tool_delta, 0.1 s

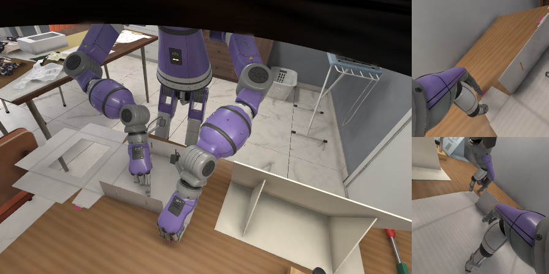R -137 583 425, 9 100 1, 14 0 -99, 70, tips 15 -12 123, 15 103 125, 6 43 75, -10 40 66. L -30 578 259, 12 99 1, 56 -7 82, 15, tips 15 -26 124, 16 -68 125, 6 -44 74, -10 -40 66. Base. Camera 607, 6 66 75, 100 -10 0

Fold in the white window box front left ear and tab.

R500500504500500500499t500500500i501502499m500500500r500500500 L501500501500500500501t500501500i500500500m500500500r500500500 B500500500
